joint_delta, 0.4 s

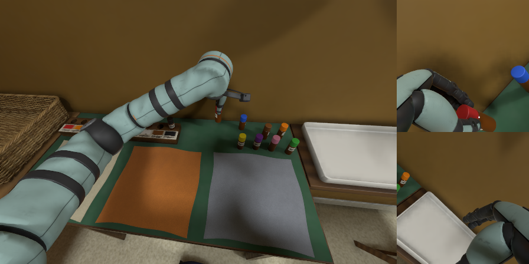R joints -4 96 53 125 -120 102 -172, 423 -369 257, 0 0 -100, 100 0 0, 81, tips 13 -10 103, 18 89 104, 3 90 105. L joints 81 32 -44 93 76 -118 99, 622 44 112, 0 0 -100, -100 0 0, 14, tips 13 -25 104, 18 -51 105, 4 -53 105. Torso joints 142. Base. Head 12 34. Camera 217 16 466, 63 17 -76, 19 -98 -5

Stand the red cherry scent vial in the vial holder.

R500501500500500500501500 L495601554566596454497486t502484495i499511496m500504499 B500500500
